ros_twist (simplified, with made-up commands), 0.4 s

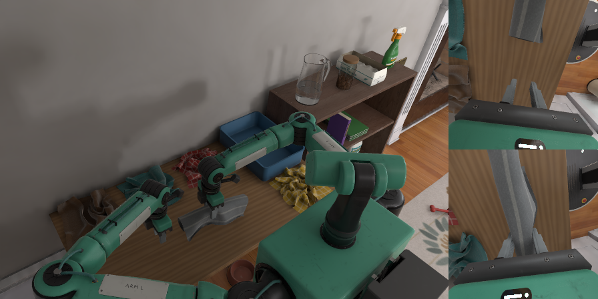R 513 15 111, 0 1 -100, -99 15 0, 36. L 518 220 131, 0 -1 -100, -100 7 0, 30. Base. Camera -157 535 1158, 57 -49 -66, -62 -78 4

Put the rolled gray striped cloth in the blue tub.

right_twist: {linear: {x: 0.011, y: -0.022, z: 0.020}, angular: {x: 0.00, y: 0.00, z: -0.02}}
right_gripper: {position: 0.031}
left_twist: {linear: {x: -0.001, y: -0.001, z: 0.001}, angular: {x: 0.00, y: 0.00, z: 0.00}}
left_gripper: {position: 0.030}
cmd_vel: {linear: {x: 0.000, y: 0.000}, angular: {z: 0.000}}
